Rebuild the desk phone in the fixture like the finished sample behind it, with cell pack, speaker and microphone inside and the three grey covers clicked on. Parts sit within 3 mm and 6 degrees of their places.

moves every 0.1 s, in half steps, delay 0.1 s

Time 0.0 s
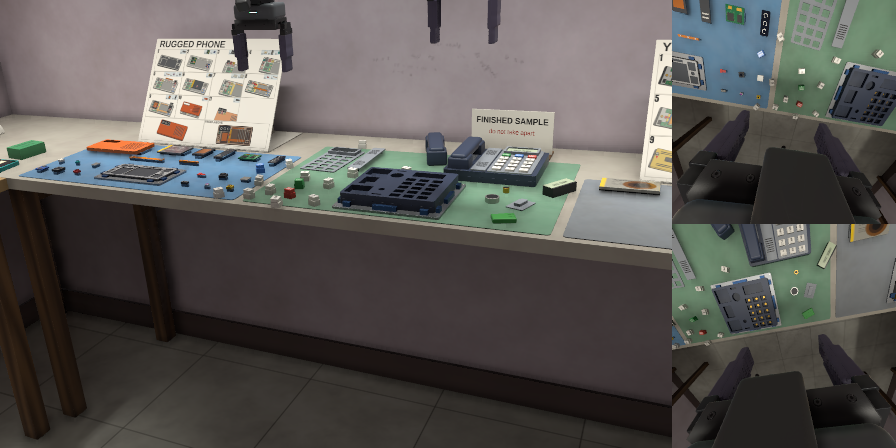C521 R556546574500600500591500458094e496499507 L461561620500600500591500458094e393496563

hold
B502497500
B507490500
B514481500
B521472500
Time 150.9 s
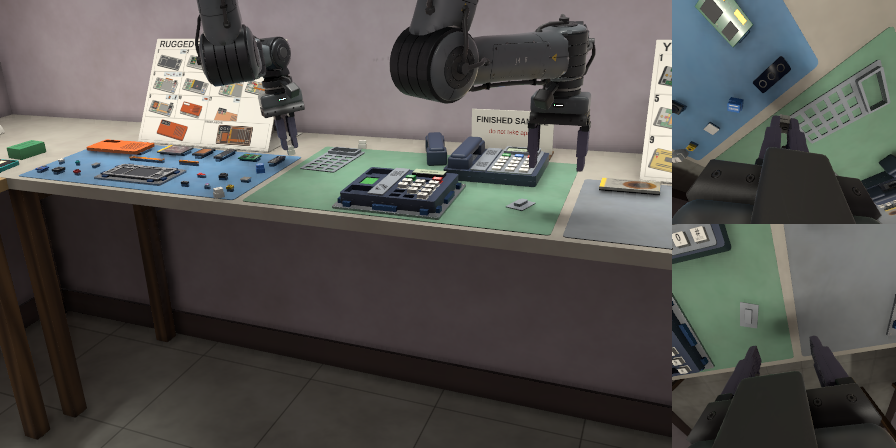C521 R595601556500600500591500459071e533541494 L471610649511599496595491530013e454545565

L561488416500476500500
L567498410500472500500
L570502411499470498500
L570500411499472498500
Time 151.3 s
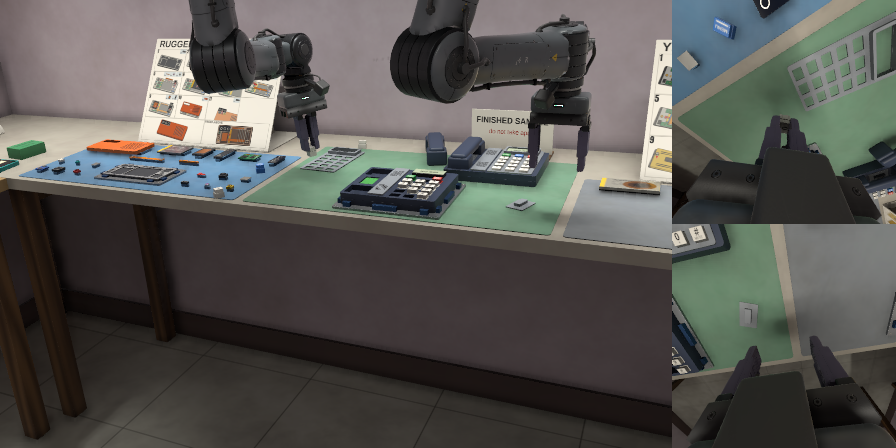C521 R595601555500600500591500459071e533541494 L483609632511599498588491546013e452545551

L571500410500472500500
L571500410500472500500
L570500411500472500500
L571500410499470498500
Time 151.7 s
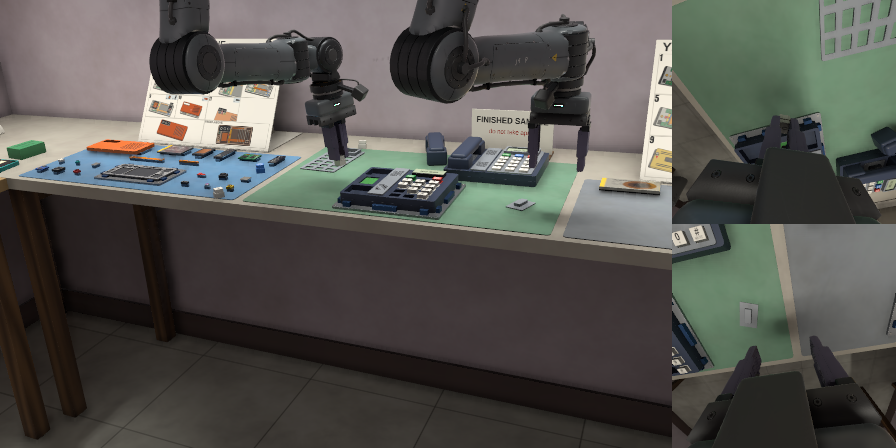C521 R595601556500600500591500459071e533541494 L499609612511599501576491565013e439544542

L570500408499472498500
L572500407499472498500
L572500407500472500500
L570500408498472501500
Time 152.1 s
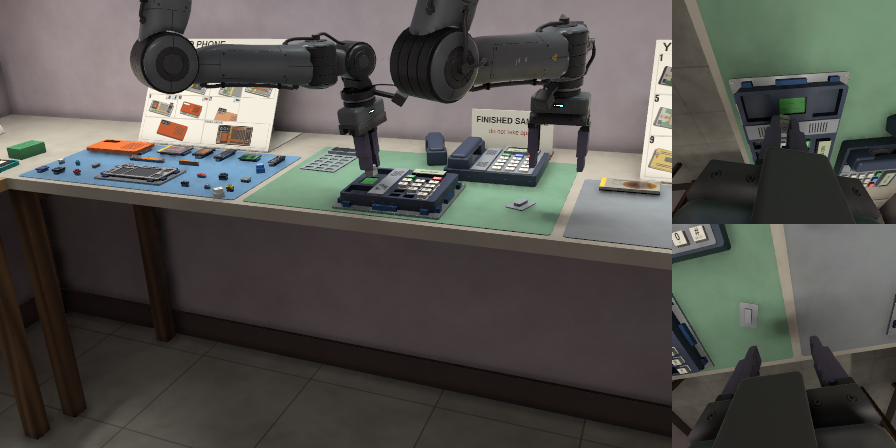C521 R595601556500600500591500459071e533541494 L517609589511599504557491582013e428544553

L564500414497474499500
L556502423499478498500
L539510448500486500500
L519516474500492500500e517502508
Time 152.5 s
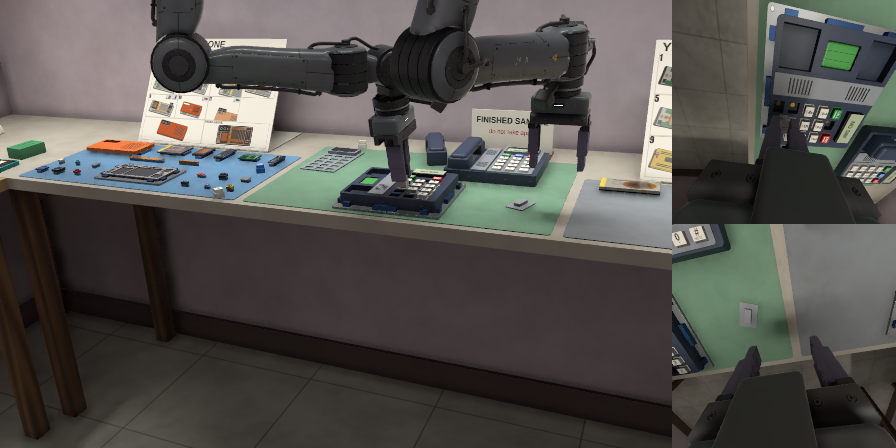C521 R595601555500600500591500459071e533541494 L528609574510599505543491590013e433545560

L508514490e505500501
L501510497
hold
L500502500
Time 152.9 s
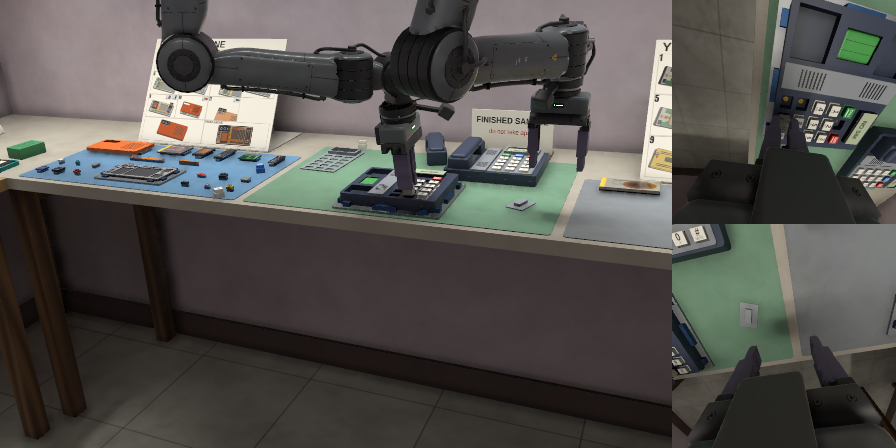C521 R595601556500600500591500459071e533541494 L530612572510599505541491591013e436545561

hold
hold
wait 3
L502502499501500502500
L501502497502500503500
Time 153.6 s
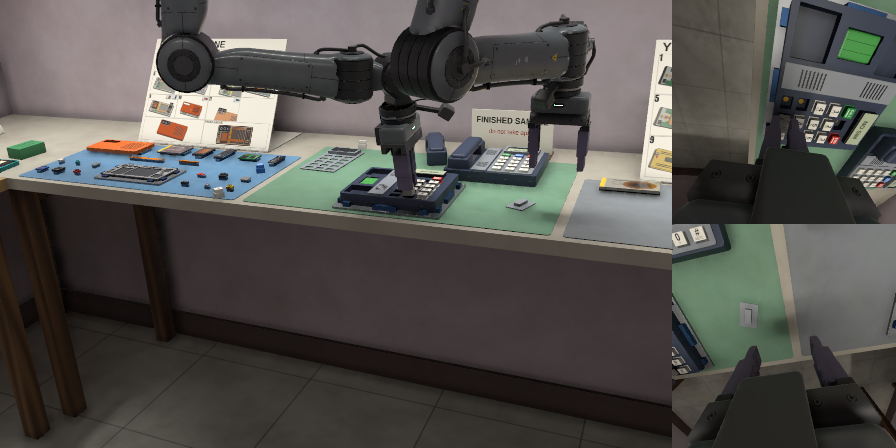C521 R595601556500600500591500459071e533541494 L530612572510599505541491591013e435545561

L500504500502500503500
L498506501
L497506499
L499506498498498504500
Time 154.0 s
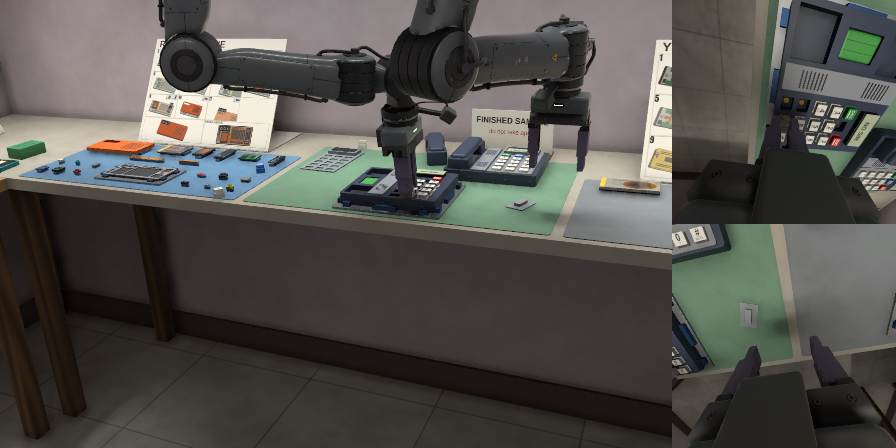C521 R595601556500600500591500459071e533541494 L530614572508599506541491591013e437545563

L501506502494500513500
L503504501490500518500
L503500501493500511500
hold
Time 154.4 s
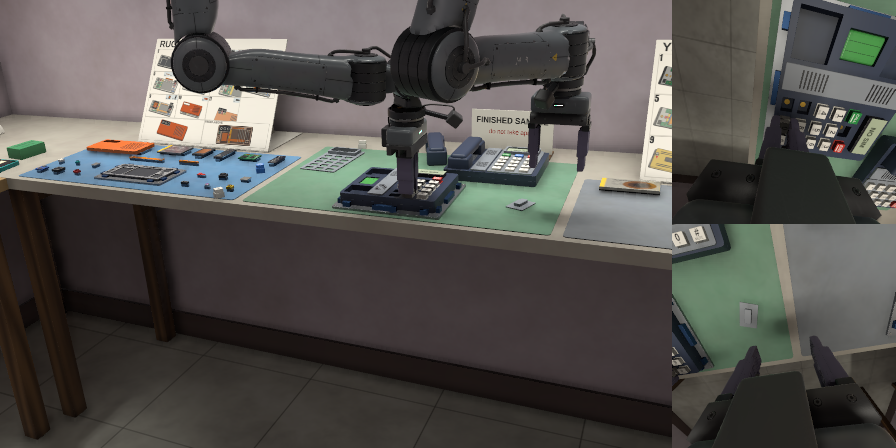C521 R595601556500600500591500459071e533541494 L530615572499600501541499591013e441546561

hold
hold
L500500500501500502510
L500500500501500502506
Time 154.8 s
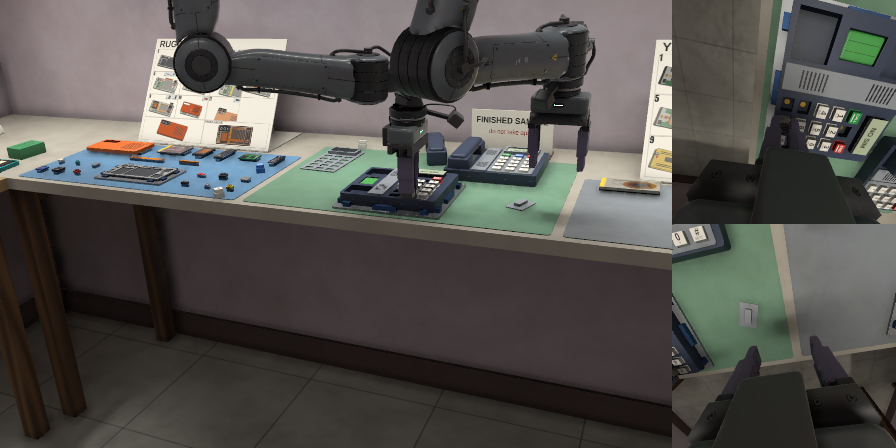C521 R595601556500600500591500459071e533541494 L530614572498600501541500591013e442546561

hold
hold
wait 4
L500498500
L494492506500506500500
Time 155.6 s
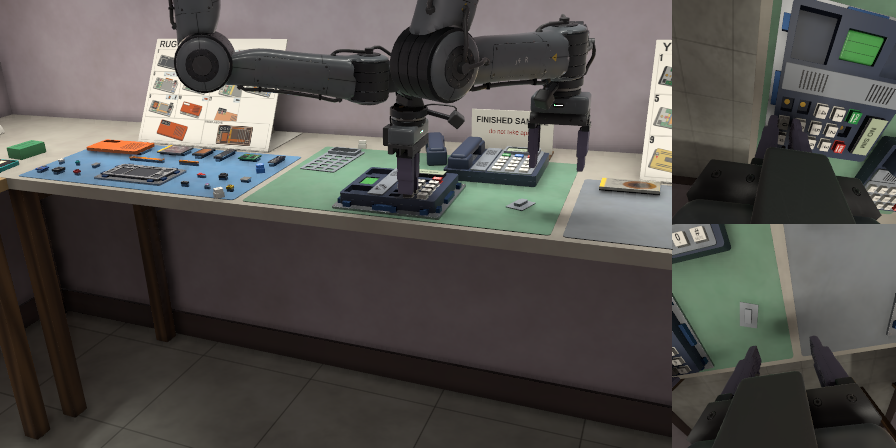C521 R595601556500600500591500459071e533541494 L530614572498600502541500591019e443546561

L483486518499516498507
L458490539499536498500
L435498559500558500500
L419500575500572500500
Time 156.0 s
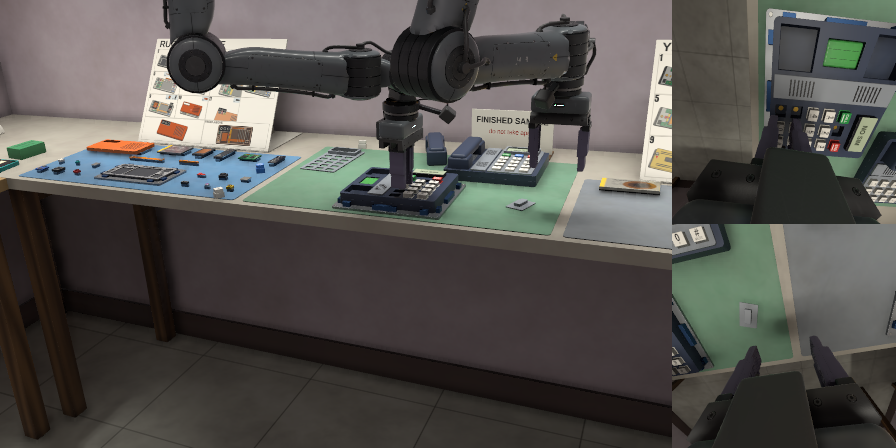C521 R595601556500600500591500459071e533541494 L523612578499600501559500580021e434545560

L415500583500578500500
L413500584500580500500
L411500585500580500500
L412500587500580500500
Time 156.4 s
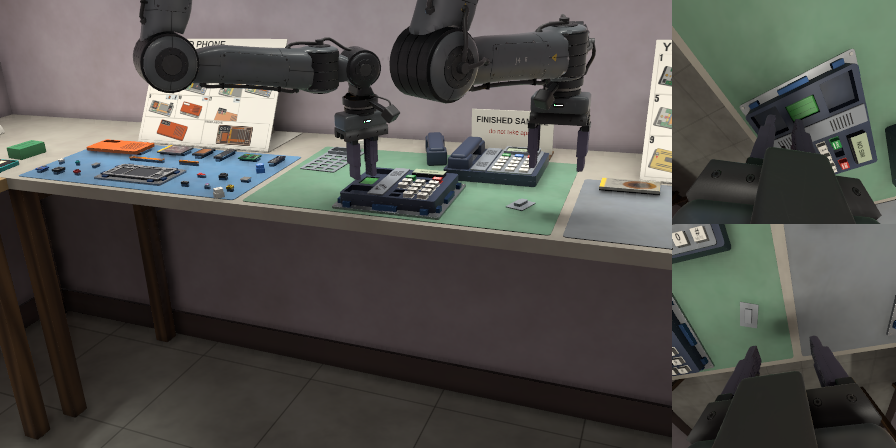C521 R595601556500600500591500459071e533541494 L507612594500600502592500540026e426544554

L411500585500580500500
L411500585501580502500
L410500586499582503500e540508511
L408500587499582503500e546512533
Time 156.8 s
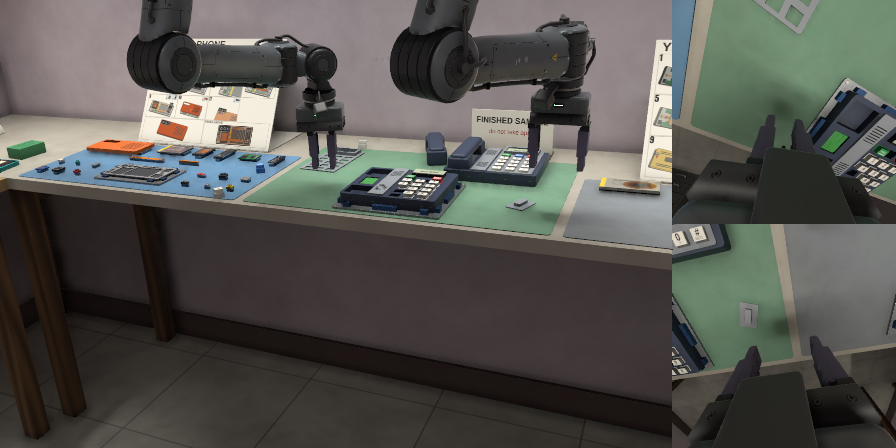C521 R595601556500600500591500459071e533541494 L487612613501600501598499479026e430543546

L411500588501580502500e537510550
L411500585501580502500e524508565
L412500582499580503500e511504571
L417502579499574503500e494498567
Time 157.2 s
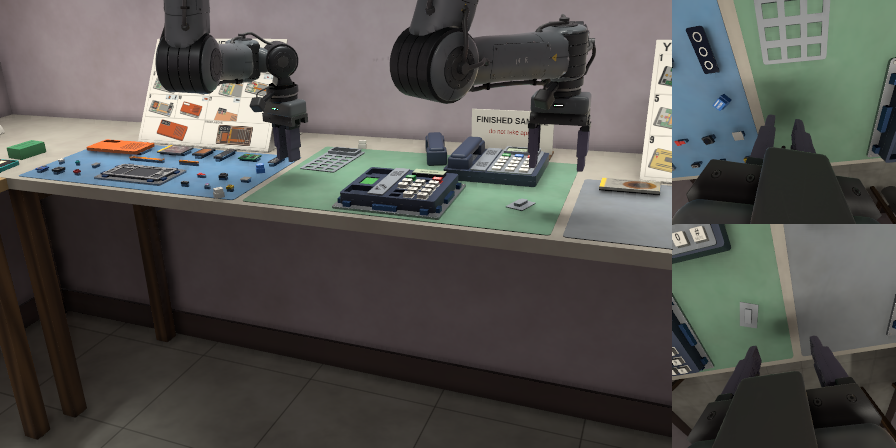C521 R595601556500600500591500459071e533541494 L467612632501600500567500426026e438546556

L429508567500564500500e478494560
L453514545500544500500e462492545
L474518523501524502500e457492526
L491512508501510502500
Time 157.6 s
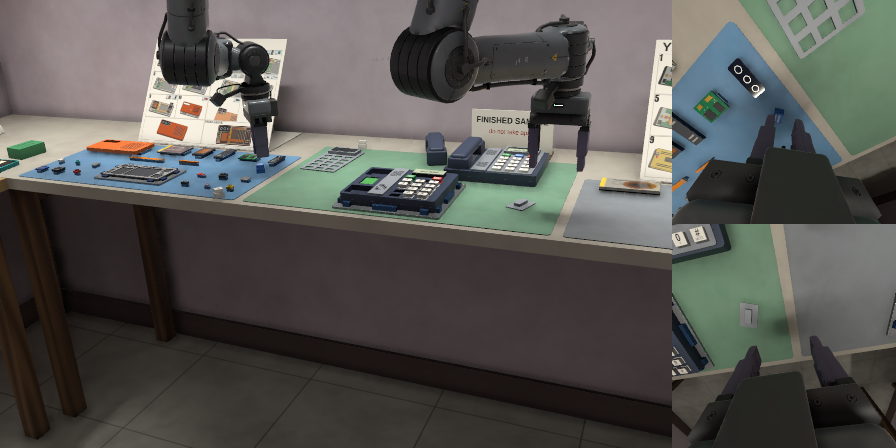C521 R595601556500600500591500459071e533541494 L451614646501600500525499403026e434545570

hold
hold
L500500500
hold
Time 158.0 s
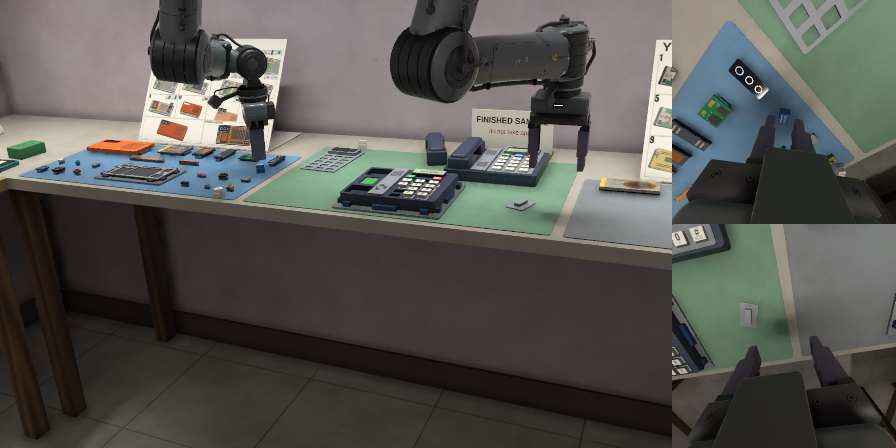C521 R595601556500600500591500459071e533541494 L450616647500600500521500402026e430544571

hold
hold
L500510500500502500500
L499520498
L499524498500502500500
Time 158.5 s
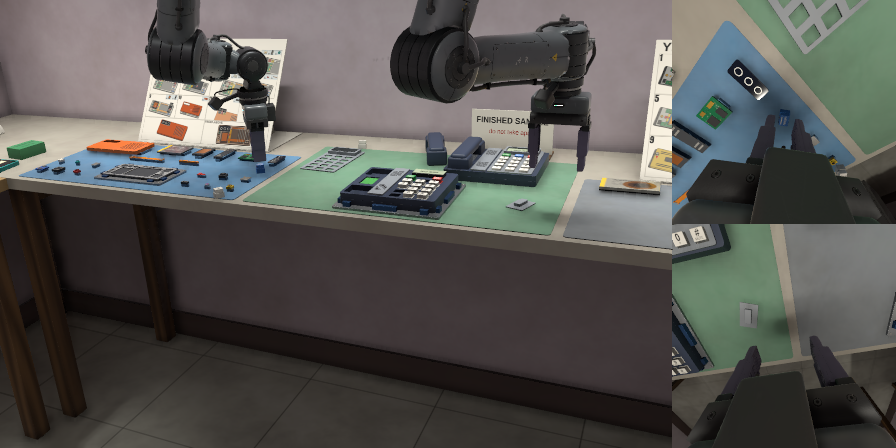C521 R595601556500600500591500459071e533541494 L450618647500600500520500402026e428544571

L500522500
L500512500
hold
L500500500
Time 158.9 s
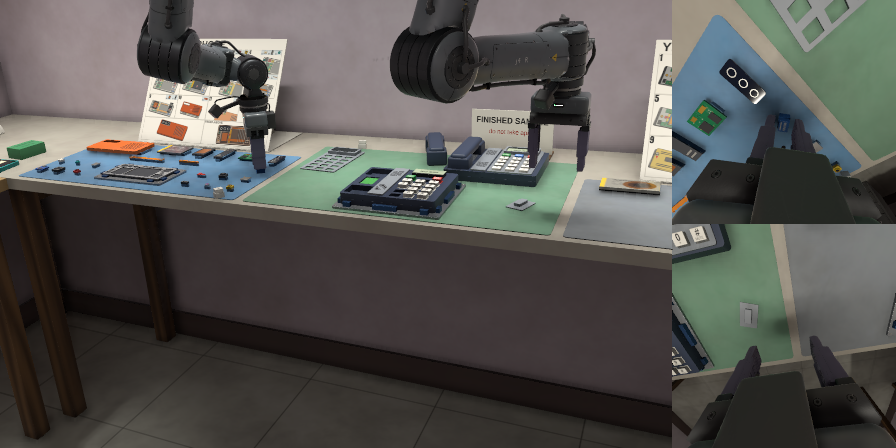C521 R595601556500600500591500459071e533541494 L450621647500600500519500402026e425543572

L500500500500500500483
hold
hold
hold
hold
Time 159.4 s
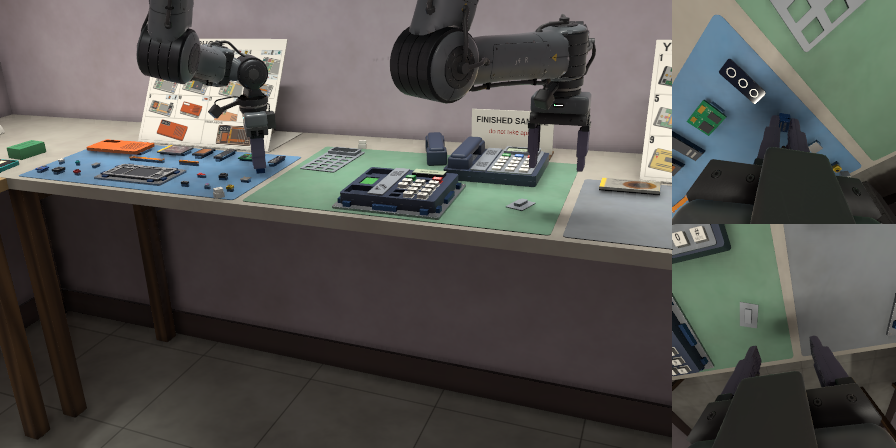C521 R595601556500600500591500459071e533541494 L450621647500600500519500402013e425543572

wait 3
L500496500
L502488499
L510472496500494500500
L522458489500484500500
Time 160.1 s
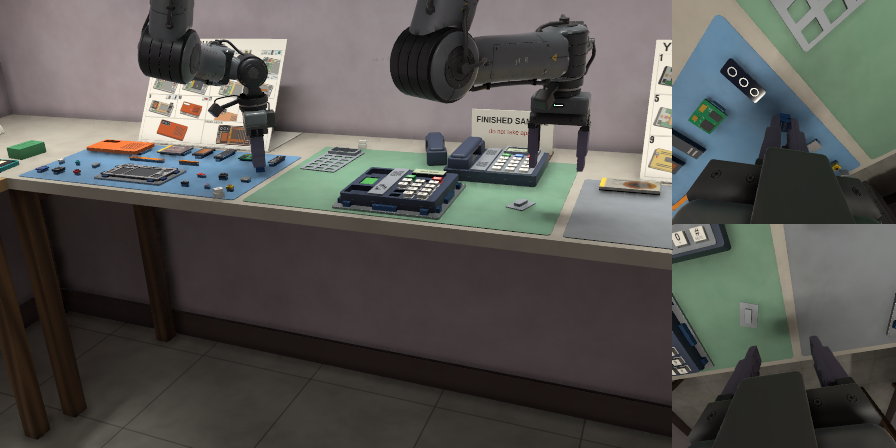C521 R595601556500600500591500459071e533541494 L450620647500600500519500402013e426543571

L551454471498460501500
L578456452497438502500
L597466441496424500500
L604480436496416500500
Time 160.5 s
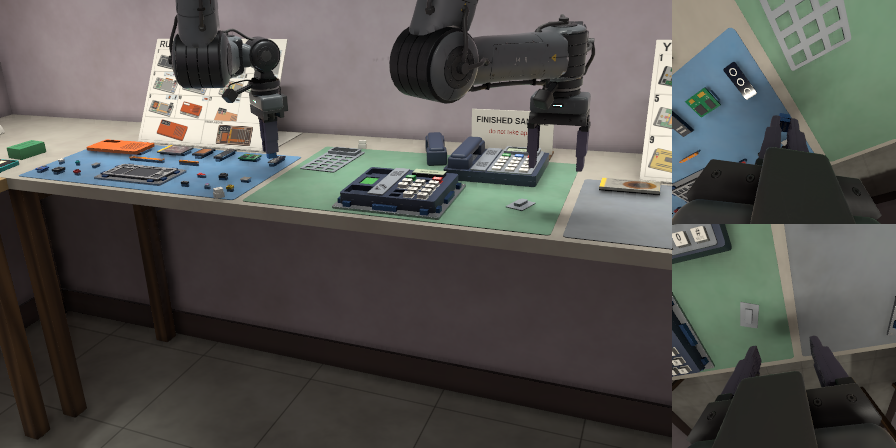C521 R595601556500600500591500459071e533541494 L461610641500600499547499412013e444546563

L604492436496414500500
L606498435497414499500
L609500436498414497500
L607500437498414497500
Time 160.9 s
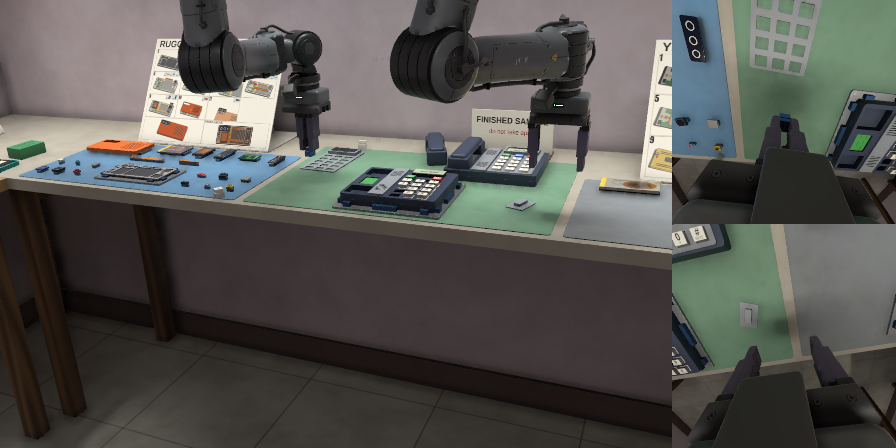C521 R595601556500600500591500459071e533541494 L484607627501600497591498459013e446545551

L607500437497412495500
L606502435497412495500
L607502434499414494500
L607500437500414496500
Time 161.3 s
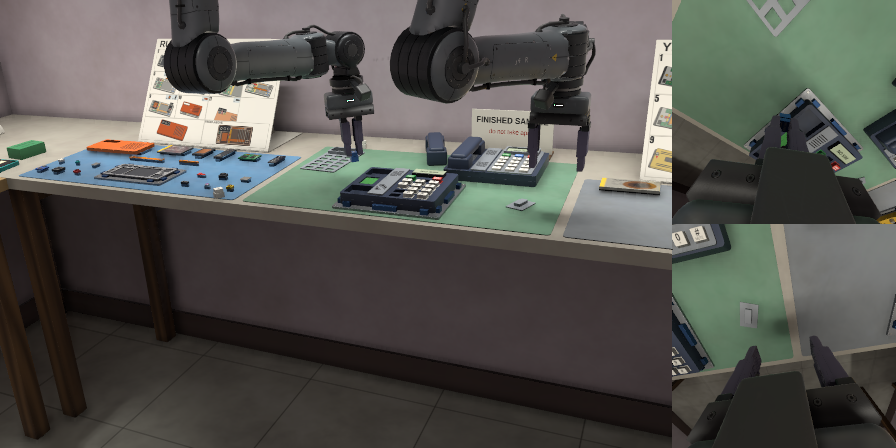C521 R595601556500600500591500459071e533541494 L508607612506600497597495525013e442545550

L605498438500414496500
L602500440501418495500
L582508450501434495500
L558516465500452496500
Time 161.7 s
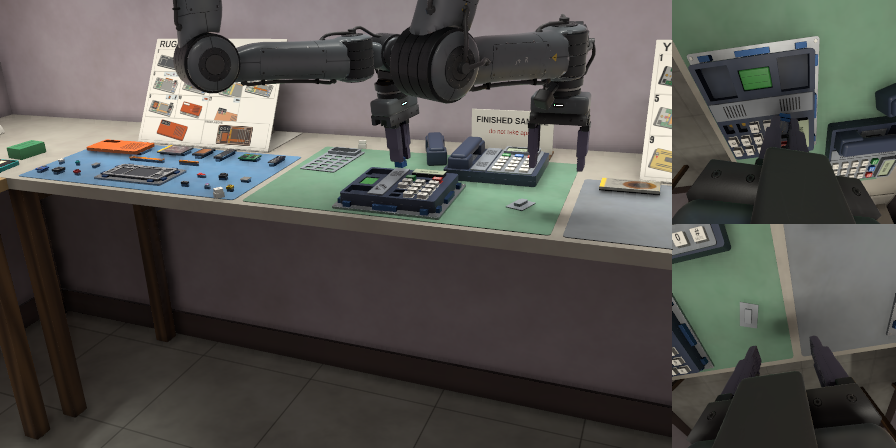C521 R595601556500600500591500459071e533541494 L532607599509600503561492579013e445546559

L532516480499474498500
L512514493500490500500
L502512499
L500510500
